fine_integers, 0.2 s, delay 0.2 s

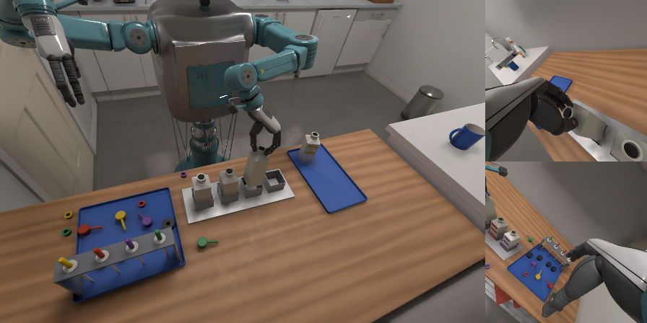R 373 -416 395, 0 0 -100, 100 0 0, 96, tips 15 -12 123, 21 106 124, 4 106 125. L 552 8 210, 13 -17 -98, -55 -83 7, 21, tips 15 -28 124, 23 -64 125, 6 -65 125. Base. Camera 959 -300 710, -57 35 -75, 42 90 10
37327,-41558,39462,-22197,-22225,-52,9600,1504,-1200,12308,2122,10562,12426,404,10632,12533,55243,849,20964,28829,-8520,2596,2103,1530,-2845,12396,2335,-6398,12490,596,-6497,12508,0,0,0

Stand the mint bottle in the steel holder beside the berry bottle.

37322,-41569,39453,-22195,-22224,-52,9600,1500,-1198,12309,2123,10560,12426,403,10630,12534,54590,1337,19612,28847,-8681,2655,615,1622,-3907,12110,2263,-5913,12346,656,-5915,12311,2,-6,-1
